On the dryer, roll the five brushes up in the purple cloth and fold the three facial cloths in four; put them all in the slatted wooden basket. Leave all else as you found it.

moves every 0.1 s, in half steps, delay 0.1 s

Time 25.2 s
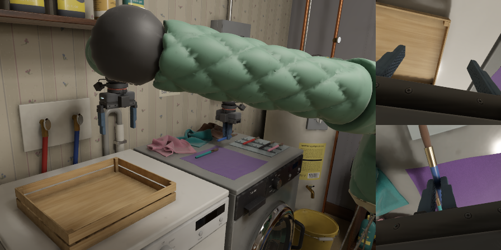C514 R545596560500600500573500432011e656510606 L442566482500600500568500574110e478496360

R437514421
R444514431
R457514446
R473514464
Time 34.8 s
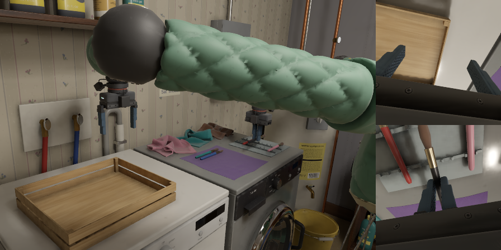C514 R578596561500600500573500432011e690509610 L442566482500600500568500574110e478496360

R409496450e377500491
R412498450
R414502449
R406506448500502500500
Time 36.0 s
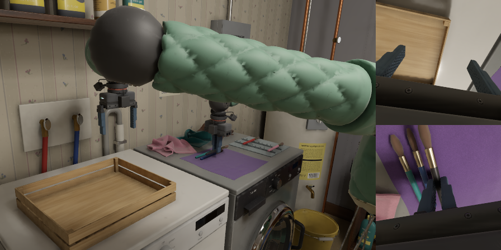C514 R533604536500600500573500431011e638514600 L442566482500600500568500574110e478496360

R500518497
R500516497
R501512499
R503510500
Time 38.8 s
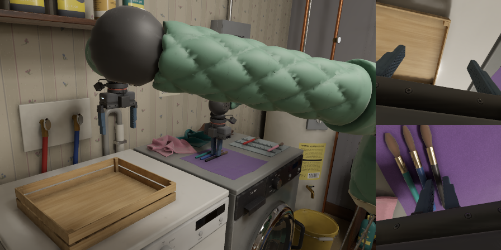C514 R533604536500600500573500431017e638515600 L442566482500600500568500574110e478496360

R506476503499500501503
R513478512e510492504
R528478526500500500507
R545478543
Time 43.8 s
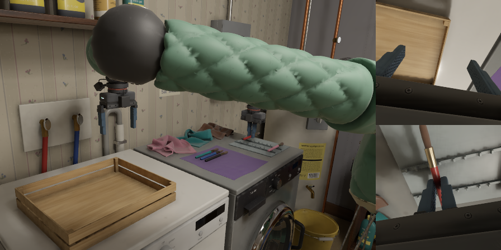C514 R582599586500600501574500432011e703512610 L442566482500600500568500574110e478496360

R481486474500502500500
R465488453
R453490439e424494502
R441492425e407492500
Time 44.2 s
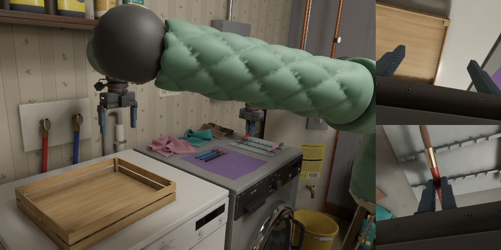C514 R577597579500600500573500432011e694511610 L442566482500600500568500574110e478496360

R435492420e398498497
R437494418e398502494
R438494420499502501500e395500489
R443498424
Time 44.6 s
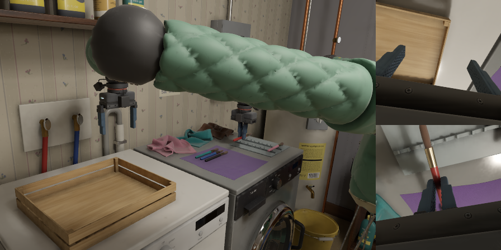C514 R563596563500600501573500432011e675509609 L442566482500600500568500574110e478496360

R440500424
R437506418
R437510418e390514473
R438514420e392512469
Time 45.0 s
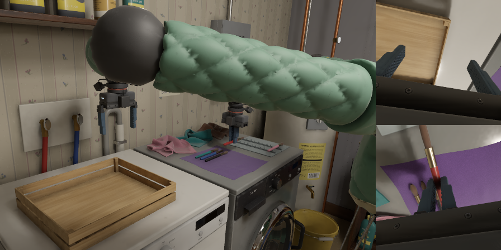C514 R550597547500600500572500431011e655510606 L442566482500600500568500574110e478496360

R446514429
R460516446
R472514463
R485516481
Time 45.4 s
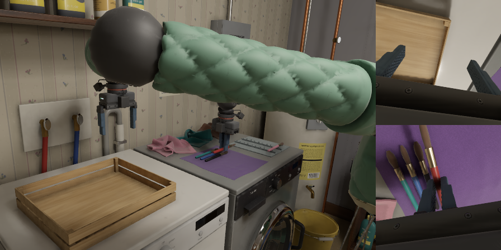C514 R539601534500600500572500431011e641512601 L442566482500600500568500574110e478496360

R495518490
R500520497
R500520497
R500516497
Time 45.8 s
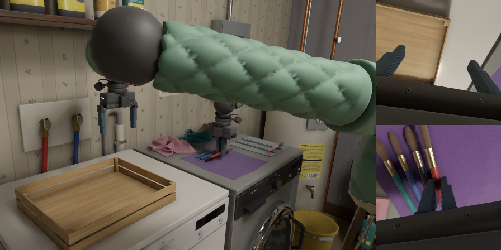C514 R538605532500600500572500431011e639515600 L442566482500600500568500574110e478496360

R501512499
R503510500
R503508500
R503504500
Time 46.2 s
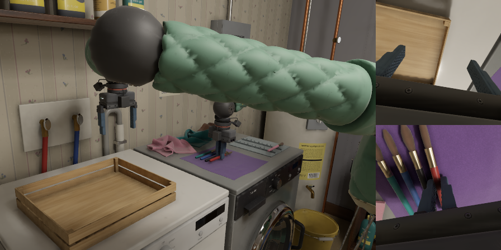C514 R537608532500600500573500431011e638516600 L442566482500600500568500574110e478496360

R503502500
hold
hold
hold
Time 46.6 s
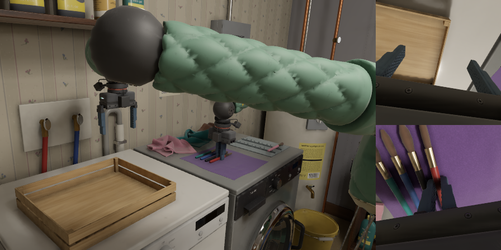C514 R537609532500600500573500431011e638517600 L442566482500600500568500574110e478496360

R503496500500500500506
hold
hold
R503498500
hold
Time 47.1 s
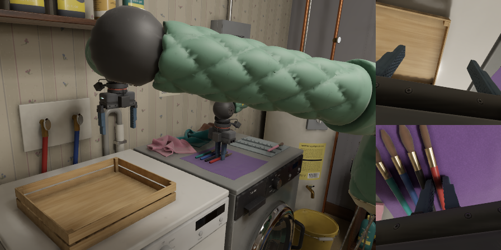C514 R537609532500600500573500431017e638517600 L442566482500600500568500574110e478496360

hold
hold
R503486500
R503476500
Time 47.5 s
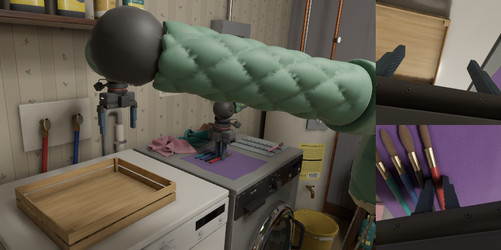C514 R538609532500600500573500431017e638517600 L442566482500600500568500574110e478496360

R504470501
R504472501
R503474503
R504478501
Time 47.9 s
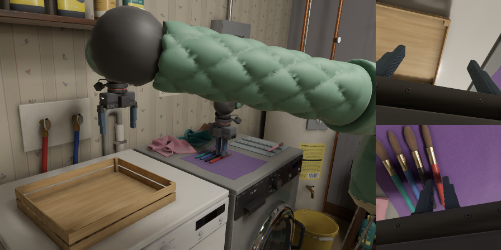C514 R538603532500600500572500431017e639514600 L442566482500600500568500574110e478496360

R514480505
R526482511500500500505e514490505
R543480521
R557482527500500500509
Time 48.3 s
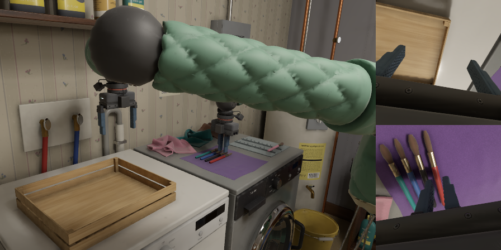C514 R542600534500600500572500431022e644511602 L442566482500600500568500574110e478495360

R573484533
R580484537500500500503
R586486540
R590488541e585496517
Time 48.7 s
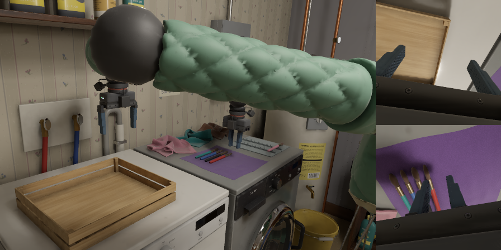C514 R558597542499600500572500431029e661510607 L442566482500600500568500574110e478496360

R587492538
R583492537
R580496534
R579498536
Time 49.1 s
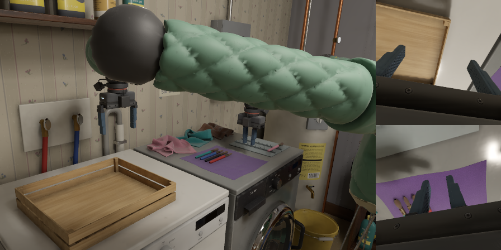C514 R574596549499600500573500431029e681509610 L442566482500600500568500574110e478496360

R583500537e588504503
R586502537501498499500
R586502537
R583506534
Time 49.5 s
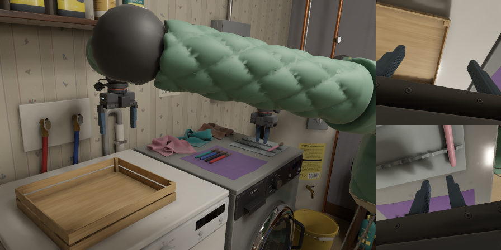C514 R591597557500600501573501432029e702510610 L442566482500600500568500574110e478496360

R573506533
R563506529e569512491
R549506521e546508492
R533508515e527506495
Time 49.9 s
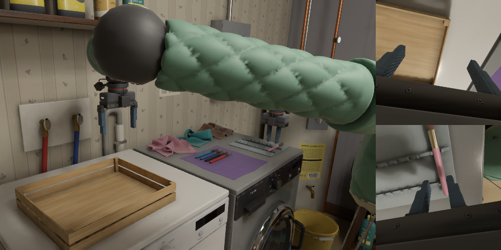C514 R604598563500600501573500432029e718513608 L442566482500600500568500574110e478496360

R519510509e510506498
R509514505e496504502
R504516501e492510503
R503520500e490510505
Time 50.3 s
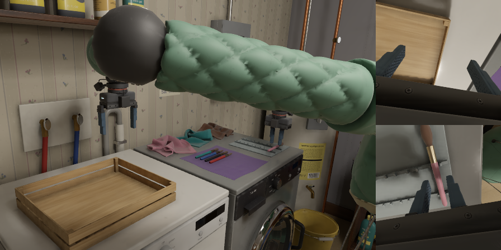C514 R606601565500600501573500432029e721514607 L442566482500600500568500574110e478496360

R504526501e490510505
R503524500
R503514500
hold
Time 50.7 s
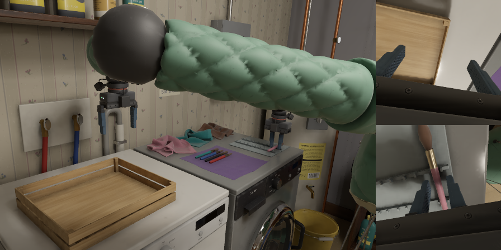C514 R607606565500600501573500432029e720515608 L442566482500600500568500574110e478496360

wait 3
R501498499
R500498497
hold
hold
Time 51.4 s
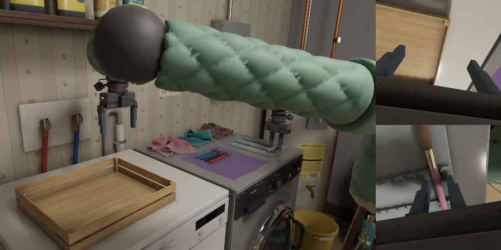C514 R607606565500600501573500432029e720515608 L442566482500600500568500574110e478496360

hold
R501498499499498501497
R500498500497498500500
hold
R503498500
hold
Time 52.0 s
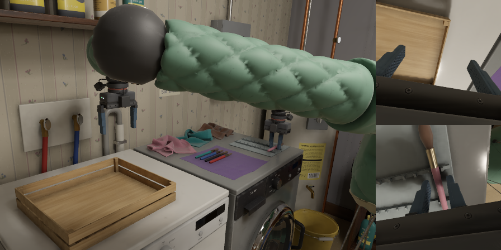C514 R606606565500600499574499432029e720516608 L442566482500600500568500574110e478496360

hold
hold
R501498499500500500497
hold
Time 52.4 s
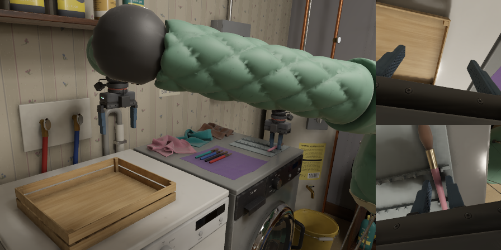C514 R607606565500600499574499432023e720516608 L442566482500600500568500574110e478496360

R501498499500500500497
hold
R501498499501500501497
hold
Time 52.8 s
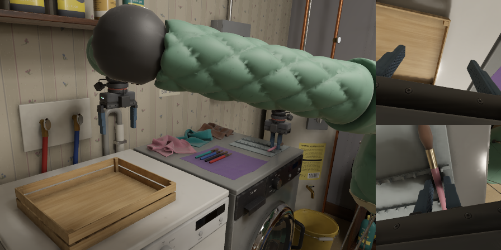C514 R607606565500600499574499432017e720516608 L442566482500600500568500574110e478496360

R501496499500500500497
hold
R501498499500500500497
R503498500
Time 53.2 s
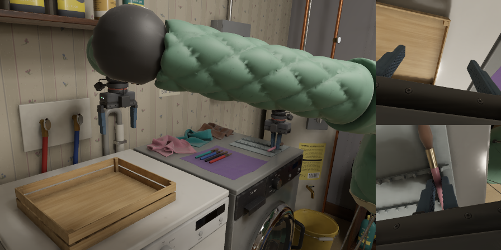C514 R606606565500600500574500432011e720516608 L442566482500600500568500574110e478496360

R503496500499500501497
R501486499
R501474499500500500500
R501468499
